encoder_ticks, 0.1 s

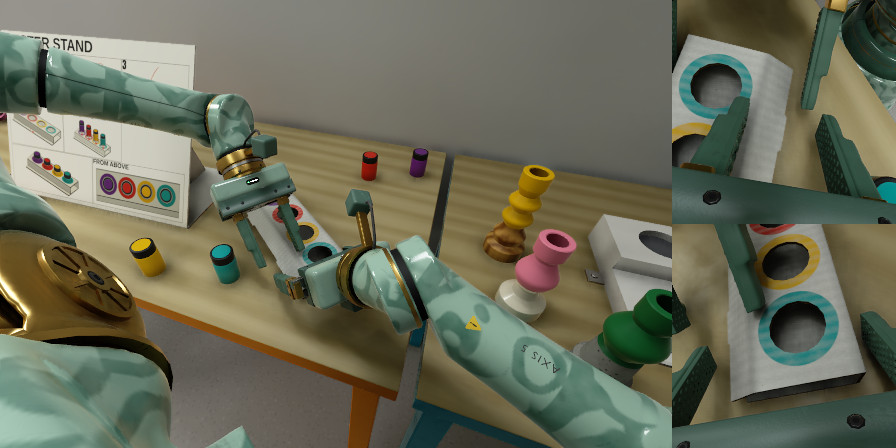R joints 84 -16 -85 86 -143 57 10, 391 324 25, 7 79 -61, 98 -16 -8, 110. L joints 37 109 -43 115 -55 81 -131, 355 367 48, -10 -71 -70, -99 15 -1, 51. Torso joints 174. Base. Head 49 41. Camera 200 63 393, 50 56 -66, 75 -66 0
3002,1864,1079,3021,417,2693,2160,110,2471,3292,1562,3355,1427,2974,559,51,174,0,0,2048,2602,2518

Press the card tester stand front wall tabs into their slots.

3002,1865,1079,3019,420,2691,2157,98,2470,3291,1563,3355,1425,2974,561,51,174,0,0,2048,2602,2518
